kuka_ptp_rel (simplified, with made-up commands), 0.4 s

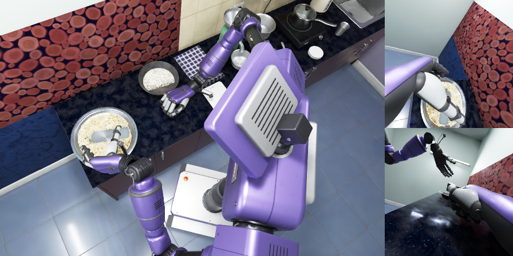R joints 47 71 -110 99 44 42 24, 482 -358 -9, 19 65 -73, 64 48 60, 0, tips 95 175 136, 39 95 148, 9 85 122, -21 81 115, -51 86 125. L joints 28 15 -43 122 0 -84 124, 753 -4 316, 47 -75 -46, -70 -64 33, 168, tips 26 19 216, 37 -182 218, 7 -183 219, -22 -184 213, -49 -181 180. Torso joints 709. Camera 319 353 1549, 1 -40 -92, -97 -22 9

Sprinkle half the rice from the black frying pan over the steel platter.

R: PTP_REL {A1 -3.30, A2 2.31, A3 4.56, A4 5.26, A5 6.30, A6 -0.79, A7 -10.97}
R: SET_index({index_x -0.2, index_y -1.1, index_z -3.6})
R: SET_ring({ring_x 0.0, ring_y 0.0, ring_z 1.0})
R: SET_little({little_x 0.0, little_y -0.5, little_z -1.2})
L: PTP_REL {A1 -0.02, A2 0.01, A3 0.00, A4 0.05, A5 -0.01, A6 -0.01, A7 0.01}
